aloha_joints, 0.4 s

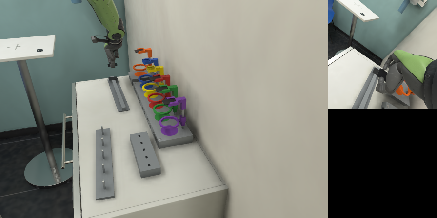R joints -53 90 73 18 89, 350 -599 110, 0 1 -100, 100 3 0, 15, tips 17 26 106, 17 67 108, 7 45 63, -10 44 55. Torso joints 876. Base. Camera -786 -500 602, 80 -24 -54, -29 -96 0
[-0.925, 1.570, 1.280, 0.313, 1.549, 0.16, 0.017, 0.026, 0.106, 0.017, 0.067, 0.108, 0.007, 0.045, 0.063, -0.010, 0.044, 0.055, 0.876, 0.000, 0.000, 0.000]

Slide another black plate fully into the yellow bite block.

[-0.924, 1.571, 1.277, 0.317, 1.551, 0.00, 0.017, 0.030, 0.104, 0.018, 0.061, 0.105, 0.007, 0.045, 0.063, -0.010, 0.044, 0.055, 0.875, 0.000, 0.000, 0.000]
